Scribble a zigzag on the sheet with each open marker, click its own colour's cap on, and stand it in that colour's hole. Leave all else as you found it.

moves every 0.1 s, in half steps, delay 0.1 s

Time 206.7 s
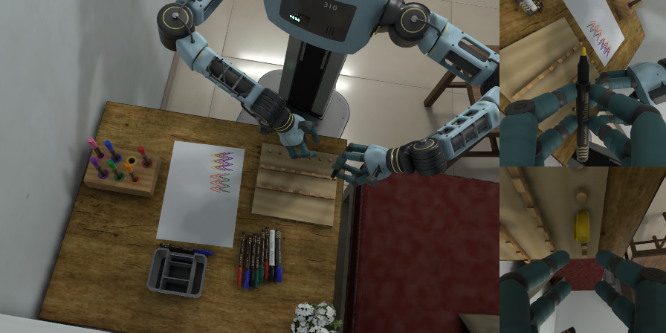C568 R551785385558581489519500598025t519479631i519521631m481521631r481479631e462731441 L568765362428567516455436563007t519511629i519489630m481489630r481512630e665730405

hold
L499498504t500466476m500549442
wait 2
R498508501
R498518501
R500530500
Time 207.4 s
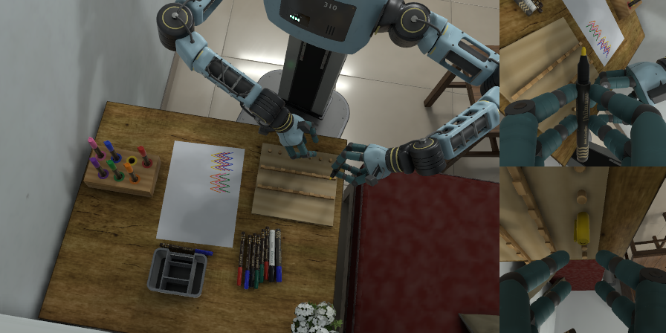C568 R551786385558581489519500598025t519479631i519521631m481521631r481479631e462732442 L568765363428567516455436563007t519512629i519489630m481489630r481512630e665730404

R501538502
R501534502
R499524503
R499512503
hold
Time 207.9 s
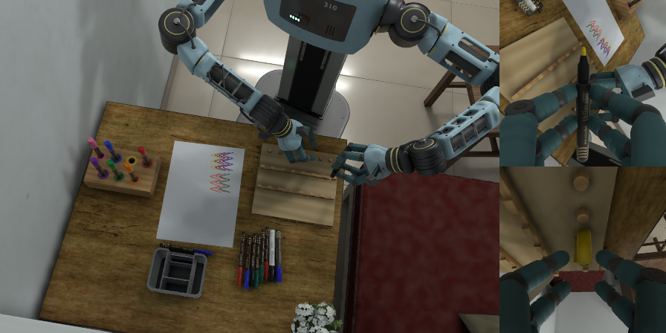C568 R551793385558581489519500598025t519479631i519521631m481521631r481479631e463735442 L568765363428567516455436563007t519512629i519489630m481489630r481512630e665730404

hold
hold
Rt500504500i500495500m500495500r500505500
hold
Rt500504500i500495500r500505500
Rt500504500i500495500m500495500r500505500
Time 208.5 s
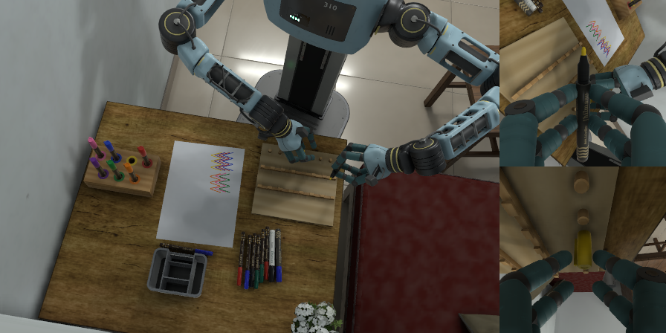C568 R551793385558581489519500598018t519483631i519517631m481517631r481483631e463736442 L568765363428567516455436563007t519512629i519489630m481489630r481512630e665730404

Rt500501500i500499500m500499500r500501500
Rt500503499i500494498m500495498r500505498
Rt500506497i500489495m500491496r500509496
Rt500508497i500487494m500489495r500511495
Ri500488495
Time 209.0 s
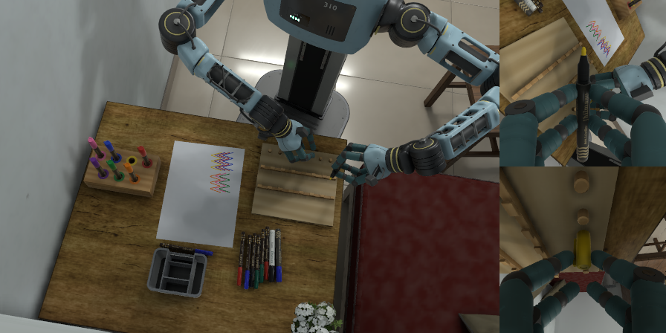C568 R551793385558581489519500598013t519485630i519514631m481510629r481490629e463736442 L568765363428567516455436563007t519512629i519489630m481489630r481512630e665730404

Ri500488495m500495498r500505498
Ri500488496
hold
hold
R499490503t500518492i500473486m500482490r500518490 L499498503494504502500
R499480503t500531481i500457466m500466472r500535472 L499498503489506504500
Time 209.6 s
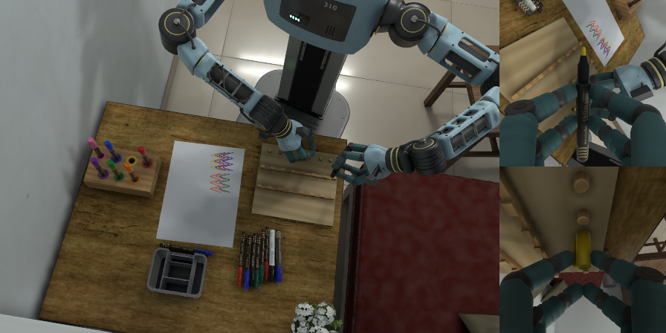C568 R551793385558581489519500598013t519485630i519514631m481507627r481494627e463736442 L568765363428567516455436563007t519512629i519489630m481489630r481512630e665730404

R496462501502502499500t500539470i500450447m500458455r500542454 L499500503480512508500
R493446498504504499500i500450446e497476499 L501500504472516511500
R484426488510510493500t500537472i500449445m500459454e492470502 L501500504467520515500
R472412477517516486500t500536473m500459455e491474505 L501498504465522515500
R461402468524522482500e490480507 L499498503465522515500
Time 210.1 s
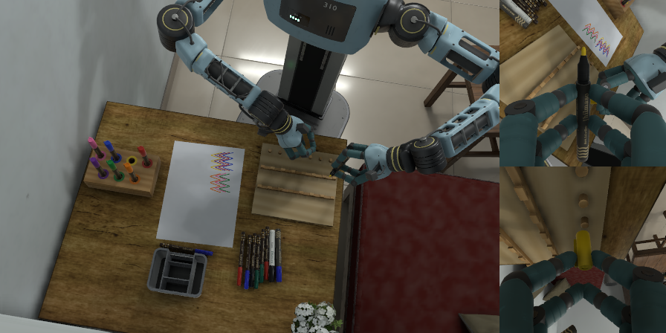C568 R550785384559580489521498598010t519488629i519514631m481505627r481496627e462732442 L568765363425565513464444575007t519512629i519489630m481489630r481512630e666729406

R455396462527524479500e492480507 L499498503464522513500
R452396460528526477500e496482501 L493500504466520513500
R452394460528528477500e497480503 L485500505468518512500
R452394460528528477500e502478499 L467498508478512511500t500466477i500548442r500451445
R452396460528528477500e508476493 L449498512485508507500
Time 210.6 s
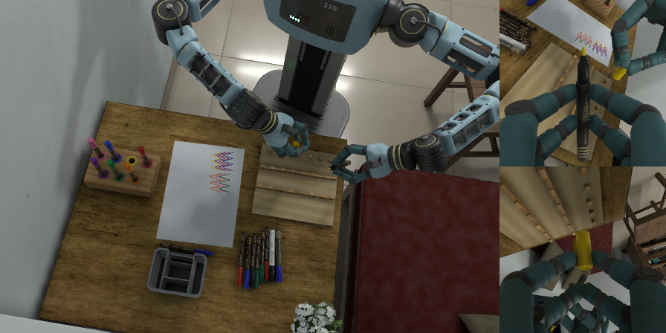C568 R542766377567574492534478591010t519488629i519514631m481505627r481496627e460727443 L567765363421561509480460590007t519512629i519489630m481489630r481512630e668728409

R456402459528528477500e512478492 L435498514e474522464
R460412458528528477500e515480489 L431498515
R471436455528528477500 L441498512
R482460449528528477500 L455498512
R491482444528528477500i500449444 L475498508
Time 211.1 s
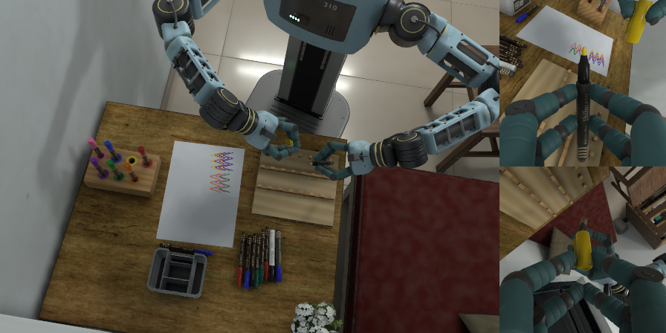C568 R533744367578563492547451574010t519488629i519514631m481505627r481496627e462723441 L555765365419559508486468594007t519512629i519489630m481489630r481512630e663731402

R497494442528528477500
R500502446529528478500 L497498503
R502504451525526480500
R506510465520522483500
R512516479513516488500
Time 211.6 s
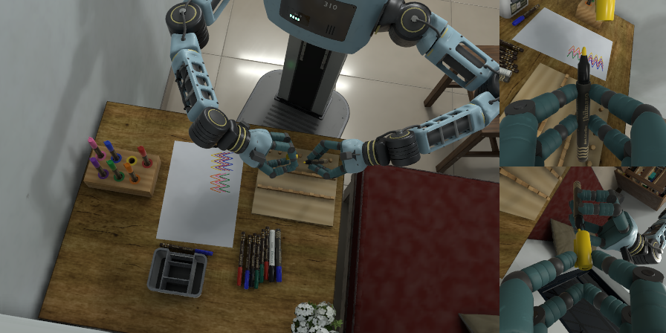C568 R532742355585552489549430552010t519488629i519514631m481505627r481496627e471725436 L552765365419559508486468594007t519512629i519489630m481489630r481512630e662732401

R515520493508510493500
R511516503503504497500
R506510506
hold
R502500506
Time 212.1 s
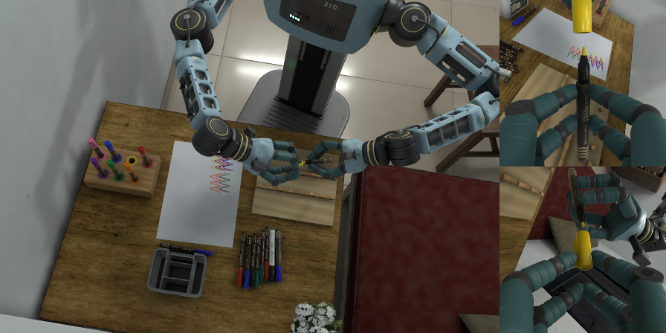C568 R535745352587548486549424543010t519488629i519514631m481505627r481496627e473728435 L552765365419559508486468594007t519512629i519489630m481489630r481512630e662732401

hold
Rt500536474i500449442
hold
R501506504503500495500
R506516505508500487500
R511526507512498484500
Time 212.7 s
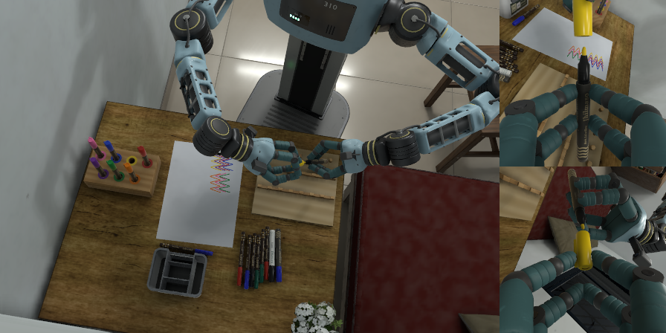C568 R535746352587547486548424543010t519488629i519514631m481505627r481496627e473728435 L552765365419559508486468594007t519512629i519489630m481489630r481512630e662732401

R514528510
R514522510
R512514511501500497500
R507506510
R507498510499500503500
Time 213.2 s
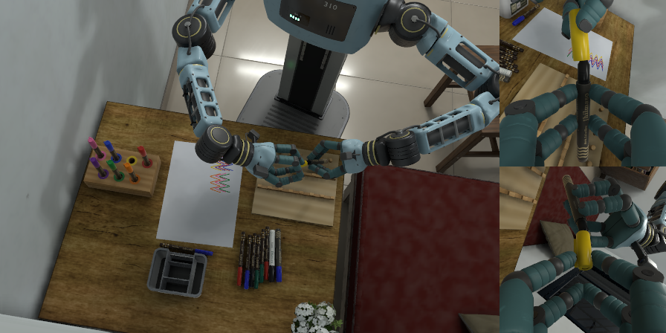C568 R538751353590542489542418539010t519488629i519514631m481505627r481496627e473733435 L552765365419559508486468594007t519512629i519489630m481489630r481512630e662732401

R507494510494500508500
R510494512490502514500
R510496512485502519500
R512500511484502522500
R509502510485502519500
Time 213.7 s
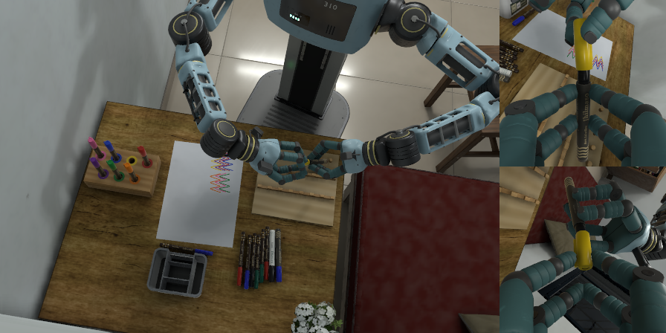C568 R540750355588546486547423542010t518488629i519514631m481505627r481496627e471732436 L552765365419558508486468594007t519512629i519489630m481489630r481512630e662732401

hold
R502500506495500506500
Rt500535475
hold
hold
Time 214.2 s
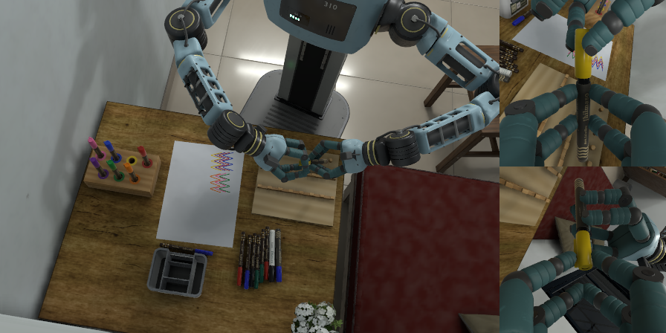C568 R541751356583553483554430547010t518488629i519514631m481505627r481496627e469730437 L552765365419559508486468594007t519512629i519489630m481489630r481512630e662732401

R502502506
R507508508
R512518511
R519524513
R519524515
R519522515
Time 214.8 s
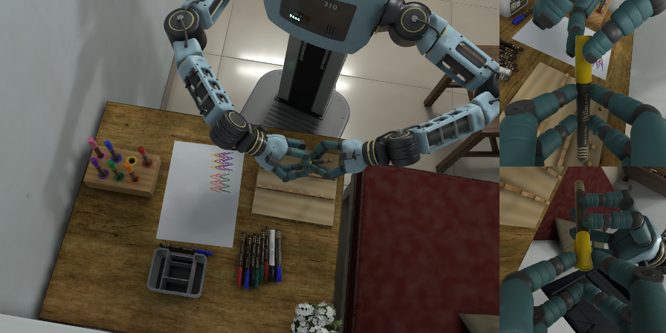C568 R542753356583553482554430547010t518488629i519514631m481505627r481496627e468731437 L552766365420559508486467593007t519512629i519489630m481489630r481512630e662732401

Rt501537472i500449445 Lt500463470i500548446m500549446r500451446
R511510507
R503500503
R496492499
R493488498
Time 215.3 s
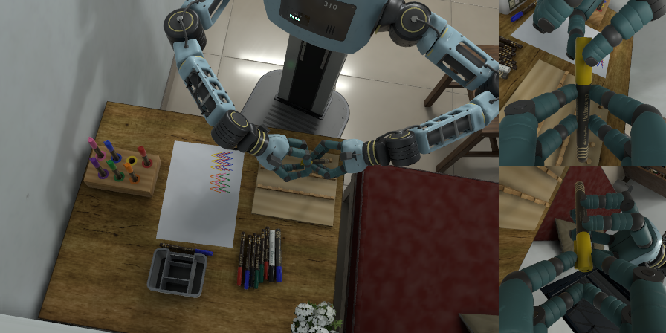C568 R543754357583553483554430547010t519488628i519514631m481505627r481496627e468732438 L552766366420559509486467594007t518512629i519489630m481489630r481511630e662732401

R493486498
R494490500
hold
hold
hold
